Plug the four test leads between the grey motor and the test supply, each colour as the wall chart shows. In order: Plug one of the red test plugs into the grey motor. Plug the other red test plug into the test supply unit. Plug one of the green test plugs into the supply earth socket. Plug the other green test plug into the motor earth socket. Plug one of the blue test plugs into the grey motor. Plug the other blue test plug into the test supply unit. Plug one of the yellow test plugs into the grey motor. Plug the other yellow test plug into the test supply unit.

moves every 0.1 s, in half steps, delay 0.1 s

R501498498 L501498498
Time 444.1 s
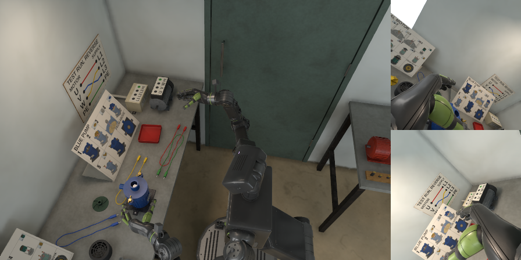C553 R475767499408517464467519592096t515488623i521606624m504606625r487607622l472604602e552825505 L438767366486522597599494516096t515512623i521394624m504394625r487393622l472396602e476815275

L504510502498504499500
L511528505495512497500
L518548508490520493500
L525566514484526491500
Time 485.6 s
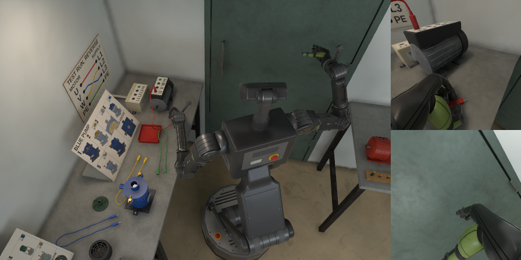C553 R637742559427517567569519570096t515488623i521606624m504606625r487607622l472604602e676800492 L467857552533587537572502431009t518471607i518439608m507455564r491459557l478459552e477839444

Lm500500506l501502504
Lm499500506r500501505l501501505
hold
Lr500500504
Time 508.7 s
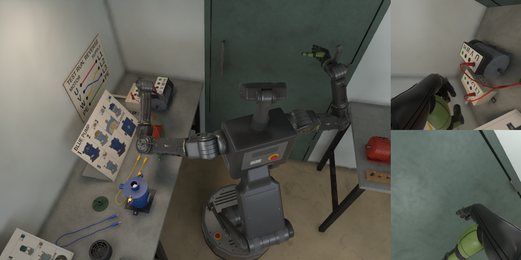C553 R636742560427517567569519570096t515488623i521606624m504606625r487607622l472604602e676800492 L414795543444582512476498403008t517470606i518436608m506457575r490460566l479461560e432790449

L540434437493502490500
L538434436494502493500
L538434436495502496500
L537432434
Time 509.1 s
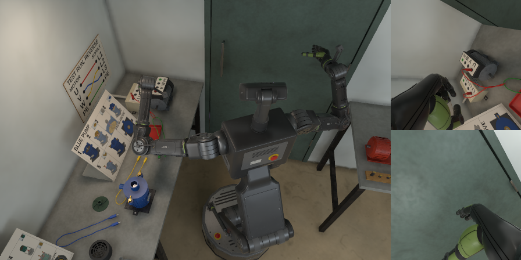C553 R636742559427517567569519570096t515488623i521606624m504606625r487607622l472604602e676800492 L423781530448585510474496403008t517470606i518436608m506457575r490460566l479461560e429783445

L533434434
L526442439503496503500
L519452449506496505500
L511462461506496505500
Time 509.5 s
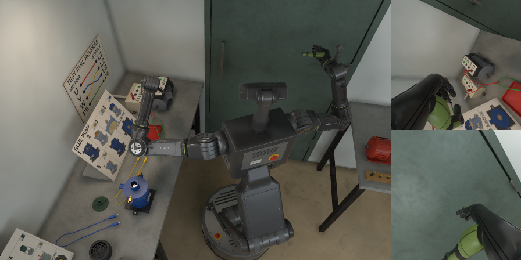C553 R636742559427517567569519570096t515488623i521606624m504606625r487607622l472604602e676800492 L429768517446583511476497403008t517470606i518436608m506457575r490460566l479461560e428778439

L504474471506496505500
L502486486
hold
L500498500
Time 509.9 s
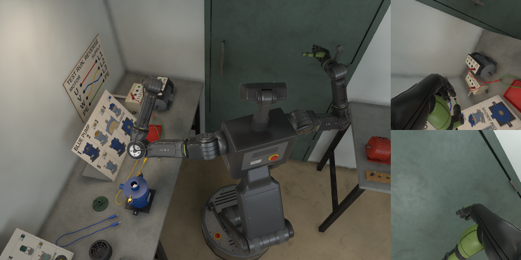C553 R636742559427517567569519570096t515488623i521606624m504606625r487607622l472604602e676800492 L429765513444582513477500403008t517470606i518436608m506457575r490460566l479461560e427777437

hold
hold
B501500505
B502501513
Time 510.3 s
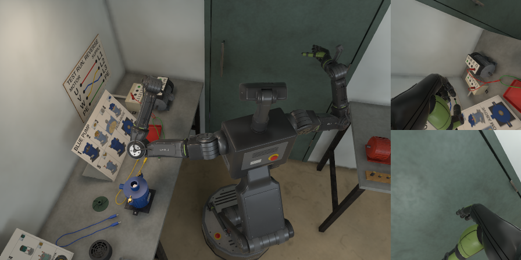C553 R636742560427517566568519570096t515488623i521606624m504606625r487607622l472604602e676800493 L429765513444582512478499402008t517470606i518436608m506457575r490460566l479461560e427777437

B503501522
B505502531
L498500499 B506502539
B507503547
